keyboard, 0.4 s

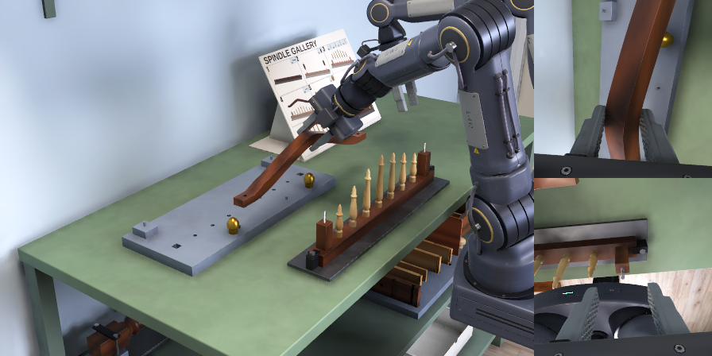R 330 520 1560, 28 94 -21, 60 0 80, 50. L 87 543 1398, -55 73 40, 58 68 -45, 35. Base. Camera 725, 0 42 91, 100 1 0

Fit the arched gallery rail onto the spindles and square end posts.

L> d86 r12 s17 k1 x35
